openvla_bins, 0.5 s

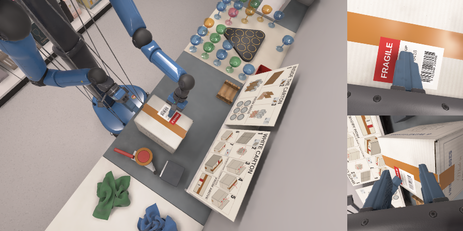R -199 -32 827, 61 64 48, -56 -9 83, 44. L -15 -6 896, -33 64 69, -82 -56 13, 0. Base. Camera 1105, 7 -32 -94

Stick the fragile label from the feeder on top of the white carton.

128 128 128 129 127 128 121 109 115 131 128 128 128 0 128 128 128
